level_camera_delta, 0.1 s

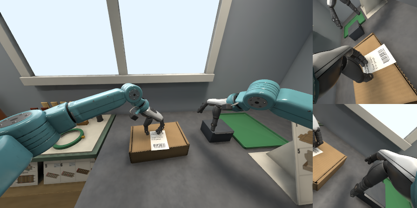R 231 294 394, -19 98 10, -15 -13 98, 96, tips 15 -12 123, 22 105 124, 4 107 125. L -16 358 375, -13 99 -5, -94 -13 -32, 36, tips 15 -22 124, 21 -73 125, 4 -72 125. Base. Head 0 29. Camera 1257, 0 48 88, 100 0 0

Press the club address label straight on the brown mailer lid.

R499501500500500500500t500500500i500500500m500500501 L502492487500500500501t500500500i500500500m500500500
